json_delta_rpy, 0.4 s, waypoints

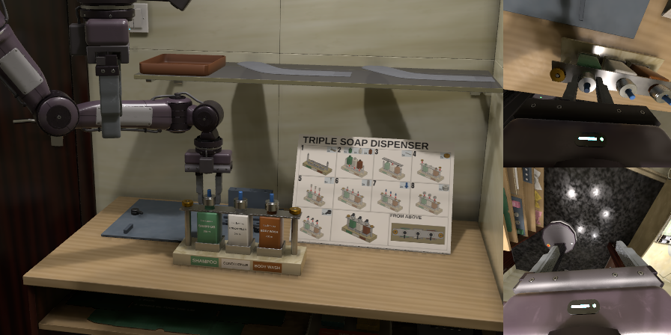R 390 -470 538, 0 0 -100, 0 -100 0, 110. L 584 312 163, 1 -1 -100, 97 -25 1, 32. Base. Camera 424 -1346 721, 15 95 -28, 99 -16 1

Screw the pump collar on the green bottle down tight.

{"right": {"position": {"x": -0.4, "y": 0.2, "z": 0.2}}, "left": {"position": {"x": -0.2, "y": 0.4, "z": 0.0}, "rotation": {"roll": 0.0, "pitch": 0.1, "yaw": -36.3}, "grip": 0.25}, "base": {"forward": -0.1, "left": 0.0, "turn_left": 0.0}}
